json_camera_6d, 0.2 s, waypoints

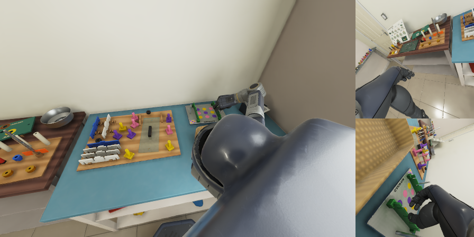R 265 -60 828, -12 26 96, -99 7 -15, 12, tips 15 33 125, 24 60 125, 6 60 125, -10 40 62, -22 40 55. L -497 363 83, 0 72 70, 79 43 -45, 96, tips 15 12 123, 21 -106 124, 4 -106 125, -13 -107 122, -28 -104 102. Base. Head -52 44. Camera 602, 0 -72 -70
{"right": {"position": [0.265, -0.060, 0.828], "rotation": [0.109, 0.962, -0.251, -0.987, 0.074, -0.145], "gripper": 0.012, "thumb": [0.015, 0.033, 0.125], "index": [0.024, 0.060, 0.125], "middle": [0.006, 0.060, 0.125], "ring": [-0.010, 0.040, 0.062], "little": [-0.022, 0.040, 0.055]}, "left": {"position": [-0.497, 0.363, 0.083], "rotation": [0.618, -0.547, 0.564, 0.786, 0.429, -0.445], "gripper": 0.096, "thumb": [0.015, 0.012, 0.123], "index": [0.021, -0.106, 0.124], "middle": [0.004, -0.106, 0.125], "ring": [-0.013, -0.107, 0.122], "little": [-0.028, -0.104, 0.102]}, "base": [0.000, 0.000, 0.000], "head": [-0.906, 0.769]}

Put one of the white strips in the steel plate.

{"right": {"position": [0.232, -0.076, 0.805], "rotation": [0.109, 0.959, -0.262, -0.987, 0.072, -0.147], "gripper": 0.012, "thumb": [0.015, 0.033, 0.125], "index": [0.024, 0.060, 0.125], "middle": [0.006, 0.060, 0.125], "ring": [-0.010, 0.040, 0.064], "little": [-0.021, 0.039, 0.058]}, "left": {"position": [-0.497, 0.363, 0.083], "rotation": [0.618, -0.548, 0.564, 0.786, 0.429, -0.445], "gripper": 0.096, "thumb": [0.015, 0.012, 0.123], "index": [0.021, -0.106, 0.124], "middle": [0.004, -0.106, 0.125], "ring": [-0.013, -0.107, 0.122], "little": [-0.028, -0.104, 0.102]}, "base": [0.000, 0.000, 0.000], "head": [-0.905, 0.769]}
